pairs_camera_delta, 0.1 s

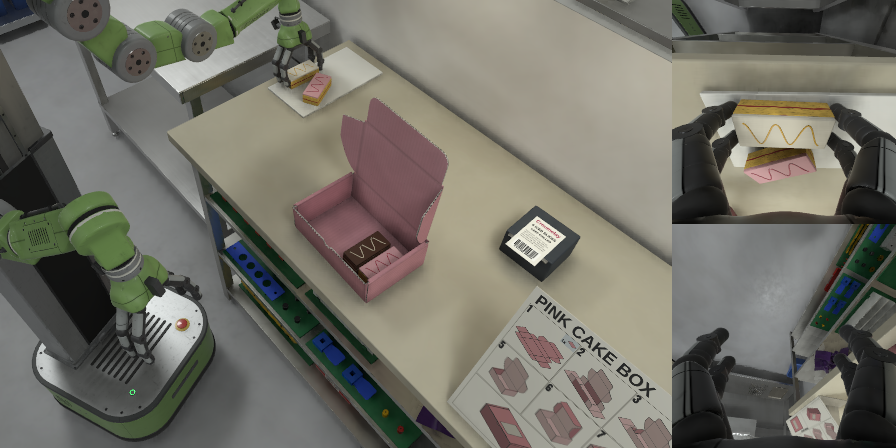R -296 170 1010, 20 68 71, 44 -70 55, 120, tips 18 -68 147, 18 68 147, -18 68 147, -18 -68 147. L -102 -432 1653, 11 73 68, 76 -50 41, 98, tips 19 57 147, 18 -57 146, -18 -58 146, -18 57 146. Base. Camera 1958, 2 -61 -79

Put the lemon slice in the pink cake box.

R: position x=+0 y=+0 z=+0 grip=+1 thumb thumb_x=+0 thumb_y=+0 thumb_z=+0 index index_x=+0 index_y=+0 index_z=+0 middle middle_x=+0 middle_y=+0 middle_z=+0 ring ring_x=+0 ring_y=+0 ring_z=+0 | L: position x=+0 y=+0 z=+0 grip=-17 thumb thumb_x=+0 thumb_y=-8 thumb_z=+1 index index_x=+0 index_y=+15 index_z=+1 middle middle_x=+0 middle_y=+16 middle_z=+1 ring ring_x=+0 ring_y=-16 ring_z=+1 | base forward=+0 left=+0 turn_left=+0.0
